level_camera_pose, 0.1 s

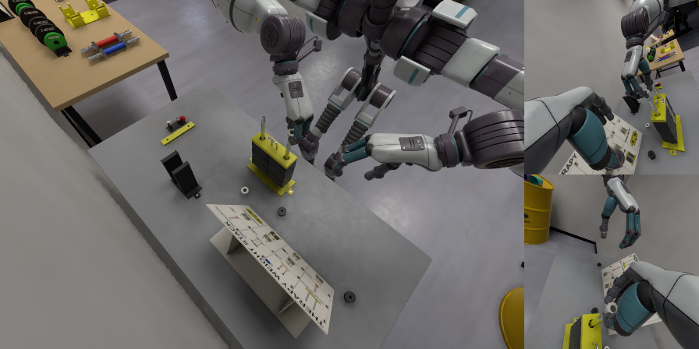R 110 547 463, 0 100 0, 27 0 -96, 19, tips 22 36 153, 34 73 155, 8 79 154. L 245 495 302, -30 95 4, 95 30 -11, 66, tips 22 -15 153, 30 -101 154, 5 -102 155. Base. Camera 881, 3 87 50, 100 -3 0
R528637366500600500527500404019t500500500i500500500m500500500 L561624325470595504595530489066t500500500i500500500m500500500 B500500500

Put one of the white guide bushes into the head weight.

R528640366500600500527500404004t502511497i499493498m500496498 Lt500501500m500501500
